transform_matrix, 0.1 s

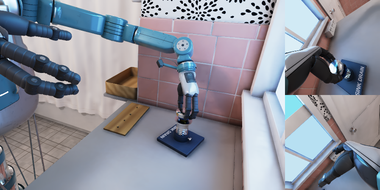R 476 -20 396, 57 75 -33, 67 -66 -34, 96, tips 15 -12 123, 21 106 124, 4 106 125. L 584 374 128, -1 0 -100, -62 79 0, 52, tips 16 -12 124, 24 -79 125, 7 -80 125. Base. Camera 695 -228 469, -38 82 -43, 90 43 3
right matrix: 0.474 0.671 0.570 0.476 0.024 -0.658 0.753 -0.020 0.880 -0.344 -0.328 0.396; gripper: 0.096; thumb: 0.015 -0.012 0.123; index: 0.021 0.106 0.124; middle: 0.004 0.106 0.125
left matrix: -0.787 -0.617 -0.006 0.584 -0.617 0.787 -0.002 0.374 0.006 0.002 -1.000 0.128; gripper: 0.052; thumb: 0.016 -0.012 0.124; index: 0.024 -0.079 0.125; middle: 0.007 -0.080 0.125
base: 0.000 0.000 0.000

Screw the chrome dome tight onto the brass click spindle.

right matrix: 0.475 0.670 0.570 0.476 0.024 -0.658 0.753 -0.020 0.880 -0.344 -0.328 0.395
left matrix: -0.618 -0.786 -0.003 0.587 -0.786 0.618 0.005 0.375 -0.002 0.006 -1.000 0.128; gripper: 0.054; thumb: 0.016 -0.011 0.124; index: 0.024 -0.080 0.125; middle: 0.007 -0.081 0.125
